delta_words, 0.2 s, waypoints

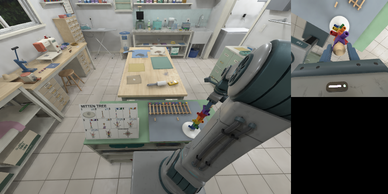R 390 465 372, 0 100 0, 80 0 61, 42. Base. Camera 1604, 0 72 69, 100 0 0

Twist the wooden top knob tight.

R right 0 ccw 28 B500500500
